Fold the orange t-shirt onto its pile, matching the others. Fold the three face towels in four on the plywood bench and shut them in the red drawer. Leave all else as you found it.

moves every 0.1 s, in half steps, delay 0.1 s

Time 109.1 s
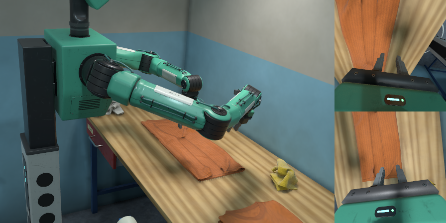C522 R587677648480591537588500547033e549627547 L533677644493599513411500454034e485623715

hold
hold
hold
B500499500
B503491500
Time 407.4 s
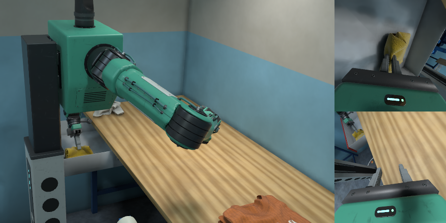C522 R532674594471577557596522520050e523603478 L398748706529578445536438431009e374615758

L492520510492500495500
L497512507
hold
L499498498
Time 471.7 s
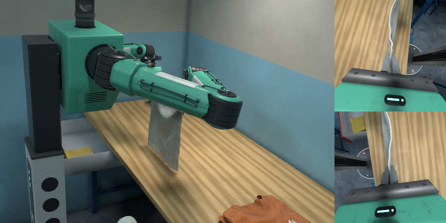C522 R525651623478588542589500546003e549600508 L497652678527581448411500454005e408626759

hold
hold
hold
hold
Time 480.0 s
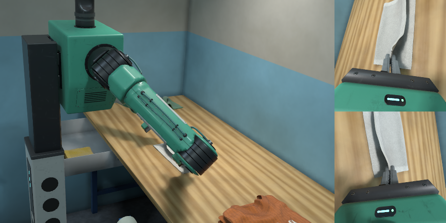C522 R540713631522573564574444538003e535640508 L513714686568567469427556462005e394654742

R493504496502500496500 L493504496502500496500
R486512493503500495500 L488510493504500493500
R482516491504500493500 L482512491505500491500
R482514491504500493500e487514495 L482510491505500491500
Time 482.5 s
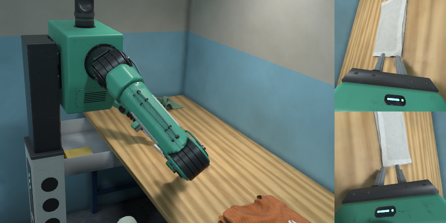C522 R535713619526570566570439536031e528637497 L500713690573562472432564465031e380650742

R492452460501500498504 L476462524501500498505
R494452461 L477462522
R495456463 L480464521500500500500
R497472476 L488476514
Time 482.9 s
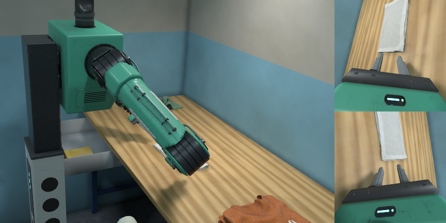C522 R534703610527570567570438536040e525627488 L496705695573562472432565465041e375641747

hold
hold
hold
hold
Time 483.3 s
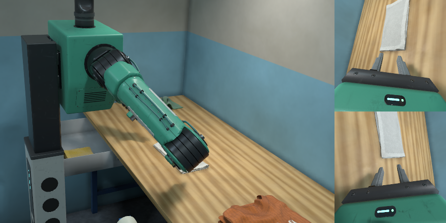C522 R533699607527570567570438536040e524624485 L494702697573562472432564465041e374637749

hold
R500500504498512508500 L491496509497494505500
R505502512496526516500 L484492518493486510500
R508504515495530518500 L481492524492482511500
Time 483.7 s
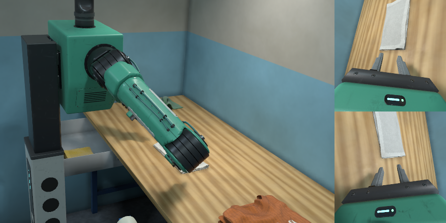C522 R534700608528571564574442533040e525624486 L493702699573564474432562462041e374637749

R506506514495530518500 L481494524493484512500
R506504514495532518500 L481492524493484514500
R506504514495532518500 L482490522491484513500
R509504514493530517500 L483492523492482511500
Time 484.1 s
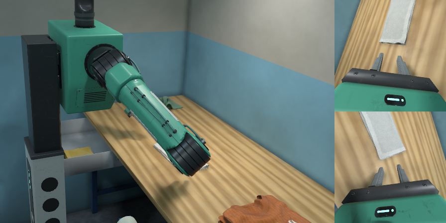C522 R536701611531578555587454516040e527631491 L490700704569569478432553450041e371633750

R509504514493530517500 L481494524493482512500
R506504514495530518500 L482492522493484512500
R506504514495530518503e515522535 L482492522493484512500
R509504514495530518500e516520538 L482492522493484512500
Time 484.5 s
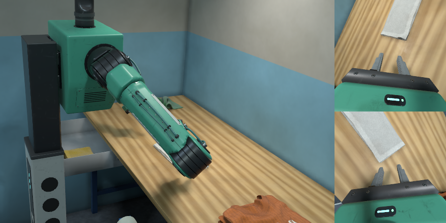C522 R537702615531584544594466497040e529637498 L486699709565574483434544438041e369629751

R509504514495532518500e514522537 L482492522492484511500
R506504514495530518500 L482492522492484511500
R506504514495530518500 L482492522493484512503
R507506513495530518500 L482490522493484514500
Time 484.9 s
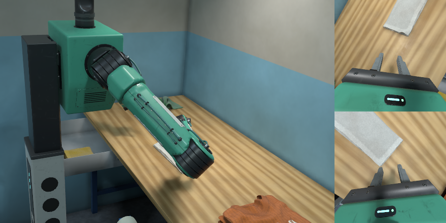C522 R539703618528590534595479476043e532641506 L482698714560579486439534428041e367625752

R509504514495530518500 L482490522493484514500
R509504514493530517500 L482492522493484512500
R509504514493532517500 L482494522493482512500
R507504513495532518500 L482492522492482511500
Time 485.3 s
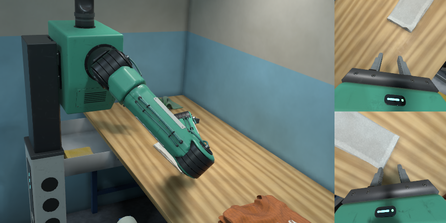C522 R541705621523594524589490456043e534646514 L479696719554584489446524420044e366620754

R507504513495530518500 L482492522492484511500
R507504513496530516500 L482492522493484512500
R509504514496530516500 L482492522493484514500
R509504514495530518500 L482490522493484514500
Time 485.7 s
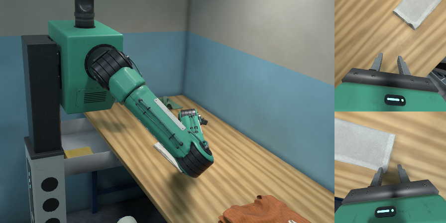C522 R543706624514598517577499437043e534649521 L475695724547588490455515412044e365615755

R509504514495530518500 L482490522493484512500
R507506513495530518500 L483492520492484511500
R507506513495530518500 L483492520492484511500
R507504513495530518500 L482492522493484512500
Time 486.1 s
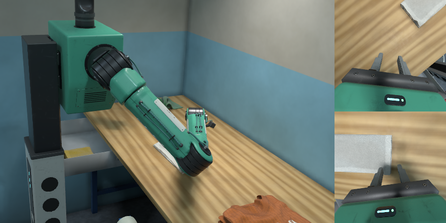C522 R545707628504599511561506421043e534653528 L471693729540591490465505407044e365611756

R507506513496528516500e503506529 L482492522495482513500
R504516509497518510500 L478494525497480514500
R499526506 L477496526501480514500
R496532503 L474498527503480515500
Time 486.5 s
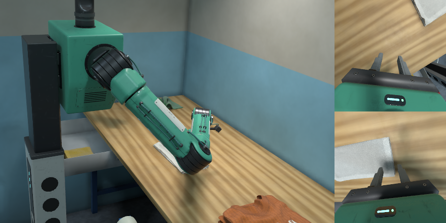C522 R546710631495600508546509412043e535655533 L467692735532594492478499402044e364607756

R498532504 L473498529505480516500
R498530504 L473498529506480514500
R498528504 L477498526504480514500
R497518501 L485498515503486508500
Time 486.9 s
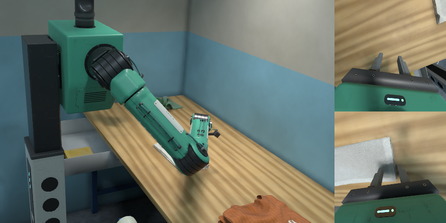C522 R546717632495600508546509412043e533657535 L462692742522598499493501400044e364605757

R498506499 L494498503
hold
hold
hold
hold
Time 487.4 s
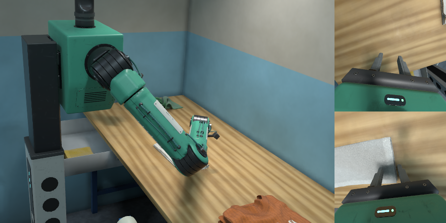C522 R546719632495600508546509412043e532658536 L461692743520598501497502400044e364605757

hold
R501498498 L500498496
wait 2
R499500497
hold
R499502497
R499508497
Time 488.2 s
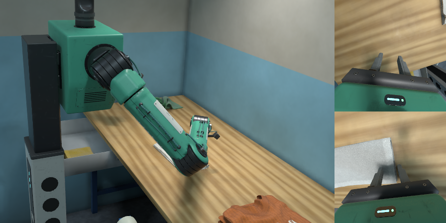C522 R546719632496600508546509412043e532658536 L461692743520598501497502400044e364605757

R498512499
R498514499
R498514499
R498514499
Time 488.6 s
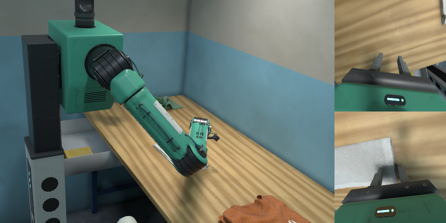C522 R546722632495600508546509412043e532659536 L461692743520598501497502400044e364605757

R498510499
hold
hold
R498506499500500500496
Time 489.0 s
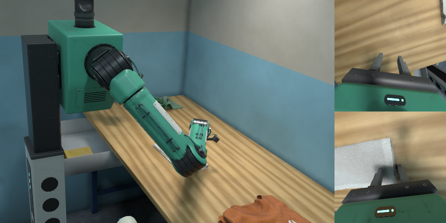C522 R546723633496600508546509412042e531659536 L461692743520598501497502400044e364605757

R497506501502500501492
R496504503
R497504501502500501495
R496506503502500501500
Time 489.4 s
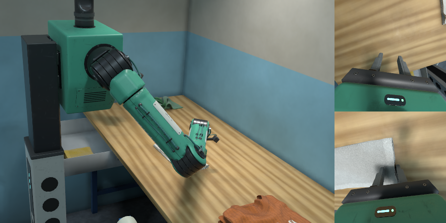C522 R545723634495599510546511412029e531659536 L461692743520598501497502400044e364605757

R497506501502500501496
R496504503504500502500
R496504503504500502496
R496506503504500502500
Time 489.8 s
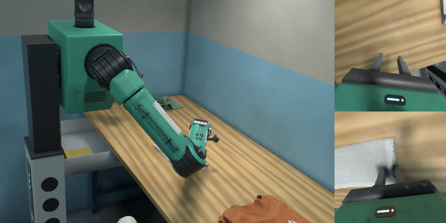C522 R545723634493599513546514412021e530660536 L461692743520598501497502400044e364605757

R495504502504500502495
R495504502505500503500
R496506500505500503496
R495504502
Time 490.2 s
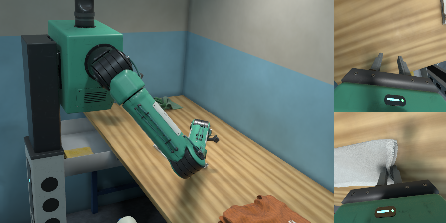C522 R544723636492598516546518413012e530660536 L461692743520598501497502400044e364605757

R495504502502500501496
R496504503
R497504501
R497504501499500502495
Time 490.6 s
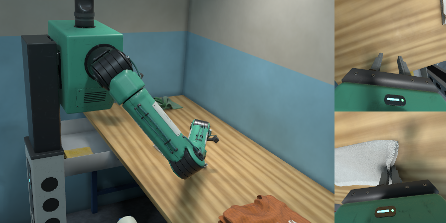C522 R544723636491598517546519413009e529660535 L461692743520598501497502400044e364605757

R496504500499500502495
hold
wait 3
R497496501498500499500
R495486504496500498500
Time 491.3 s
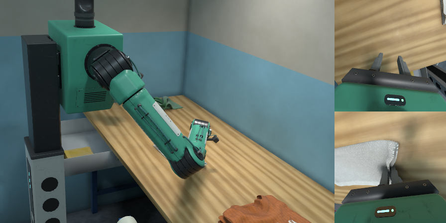C522 R544723637491598517546519413007e530661536 L461692743520598501497502400044e364605757

R494480508496500498500
R494478508496500498500
R494478508
R494476508499500497500
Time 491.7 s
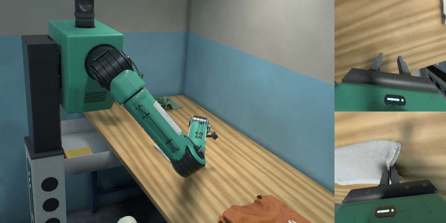C522 R543720638492599514546516413006e531660538 L461692743520598501497502400044e364605757

R494476508497500496500
R495476509496500498500
R493476514493500496500
R487474520491500495500
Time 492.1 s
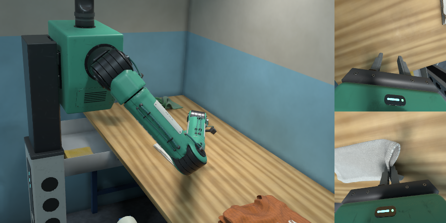C522 R542715641494599512546514412006e532660541 L461692743520598501497502400044e364605757

R484472526489500494500e513492548
R484472526489500494500e514490550
R486472527489500494500
R485474524488500493500
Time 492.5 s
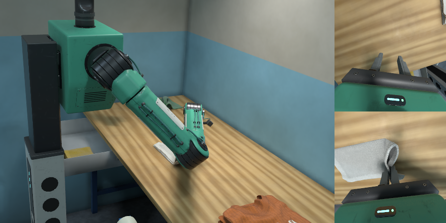C522 R539709646497600505546506412006e534658550 L461692743520598501497502400044e364605757

R483476527488500493500
R481478531486500493500
R481480531486500493500
R481482531486500493500
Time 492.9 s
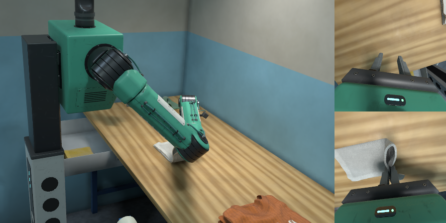C522 R535704652502600496546495412006e535657561 L461692743520598501497502400044e364605757

R481482531487500491500
R483482527487500491500e507478560
R490488515491500495500e510478537
hold
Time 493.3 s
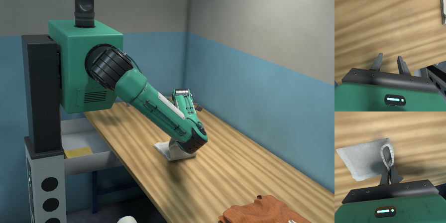C522 R531701659508599486546484413006e535655574 L461692743520598501497502400044e364605757

hold
R499498497
hold
hold
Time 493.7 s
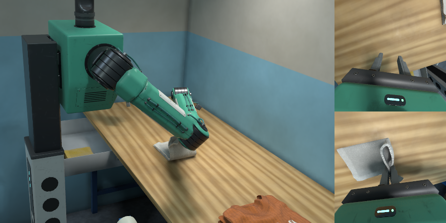C522 R531700660508598484546482413006e536653575 L461692743520598501497502400044e364605757

hold
hold
R493502510495500497500e505486525
R486504522488500493500e509472552
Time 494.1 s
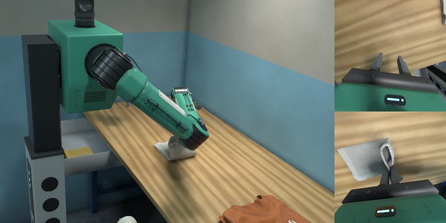C522 R531700660508598484546482413006e536653576 L461692743520598501497502400044e364605757

R482504529486500493500e508464563
R482504529486500493500e503464563
R483504527486500493500e500462565
R483506527487500491500e495464565
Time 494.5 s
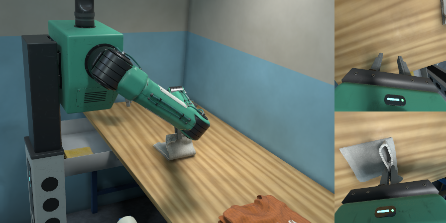C522 R528702666512596475545472415006e537647587 L461692743520598501497502400044e364605757

R486510527489500492500e492466563
R485514524489500494500e486472561
R485516524489500494500e476484558
R485516524489500494500
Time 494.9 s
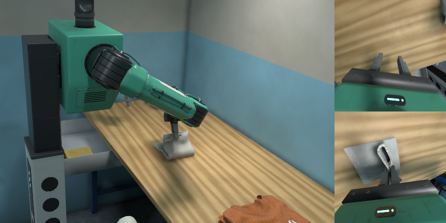C522 R524705672517593467543462418006e536640600 L461692743520598501497502400044e364605757

R485516524489500494500
R485516524489500494500
R486518522489500494500
R487522520491500495500
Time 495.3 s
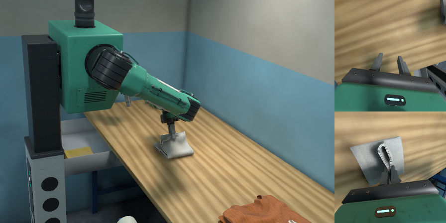C522 R521709678521589459541454421006e529640611 L461692743520598501497502400044e364605757

R488524519492500494500
R489522517492500494500
R489520517491500495500
R487520516493500496500
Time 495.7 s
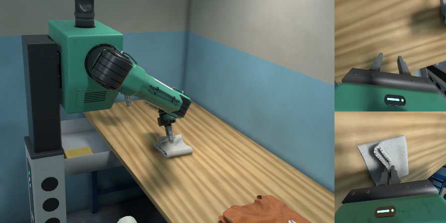C522 R519714683524585453539447424006e519641619 L461692743520598501497502400044e364605757

R491512509
hold
hold
hold
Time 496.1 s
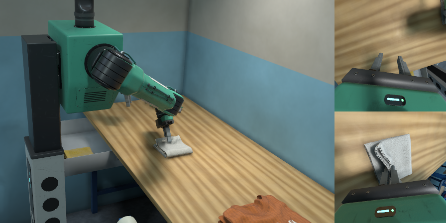C522 R517717685525583451538445426006e513641624 L461692743520598501497501400044e364605757

hold
hold
R499498497498500499506
R499498497
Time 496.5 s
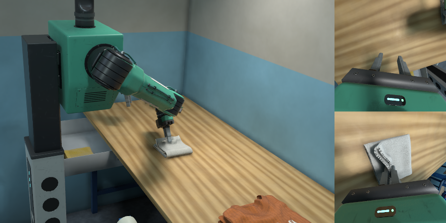C522 R517717685525583451538445426006e514641624 L461692743520598501497502400044e364605757

R498498499500500500512
hold
R498496499500500500512
hold
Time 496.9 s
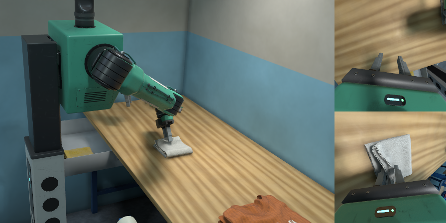C522 R517717686525583450538444426024e513641624 L461692743520598501497502400044e364605757

hold
R497492501503500499500
R495484506506500501500
R493478510509500505500
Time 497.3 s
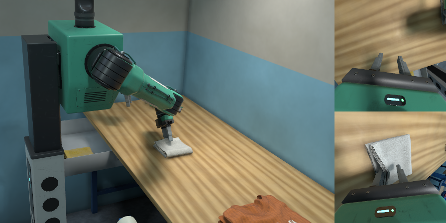C522 R517716686525583451538445426036e513641625 L461692743520598501497502400044e364605757

R493478510509500505500
R493480510509500505500
R493480510509500505500
R493476510511500506500
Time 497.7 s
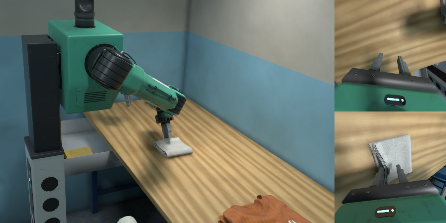C522 R515712689523587456540450423036e516640623 L461692743520598501497502400044e364605757

R494472508512500507500e521488491
R495470506514500507500e524488488
R495470506514500507500
R493472505514500507500
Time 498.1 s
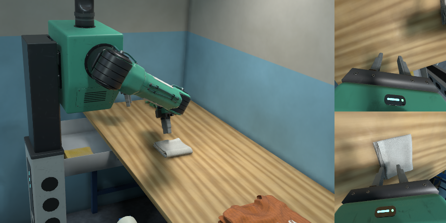C522 R514707691519591464542459419036e521638620 L461692743520598501497502400044e364605757

R493472505512500507500
R496480503509500505500
hold
hold
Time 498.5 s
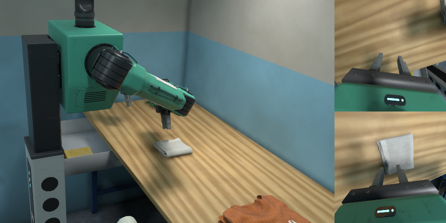C522 R513702693515595472544469416036e525637617 L461692743520598501497502400044e364605757

hold
R507490470507490504500 L509498491499498502503
R515480442515480510500 L517500484496494503500
R520476427519476512500 L522500480494494503500
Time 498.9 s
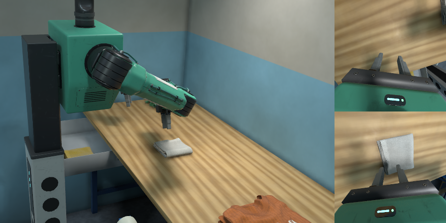C522 R513701691514596475547471416036e527638614 L461692743519598500497501400047e365606757

R519476426519476512500e562500404 L522500480494494503500
R517476430516476513500e555496405 L519502481496492503500
R516476431516476513503e547496403 L517504484496492503500
R516478431518478514500e540496399 L519502485496492503503
